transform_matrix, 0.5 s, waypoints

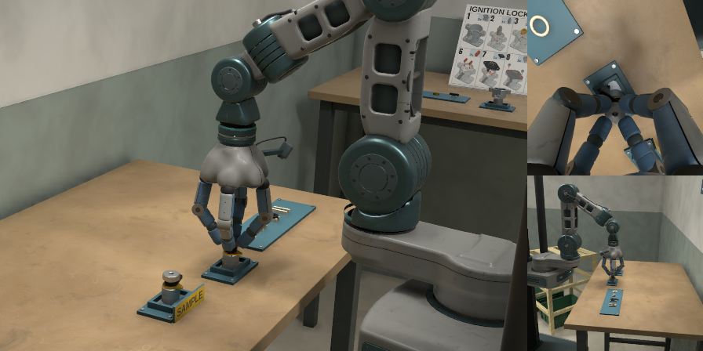R 463 70 62, 0 1 -100, -44 90 0, 19, tips 0 -19 157, 19 0 157, 0 19 157, -19 0 157. Camera -353 1112 594, 56 -77 -31, -80 -60 6
matrix: -0.898 -0.441 0.003 0.463 -0.441 0.898 0.006 0.070 -0.005 0.004 -1.000 0.062; gripper: 0.019; thumb: 0.000 -0.019 0.157; index: 0.019 0.000 0.157; middle: 0.000 0.019 0.157; ring: -0.019 0.000 0.157

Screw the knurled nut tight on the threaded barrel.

matrix: -0.746 0.665 0.008 0.463 0.665 0.746 0.001 0.069 -0.005 0.006 -1.000 0.062; gripper: 0.005; thumb: 0.000 -0.011 0.153; index: 0.002 0.001 0.149; middle: 0.000 0.004 0.150; ring: -0.006 0.000 0.150
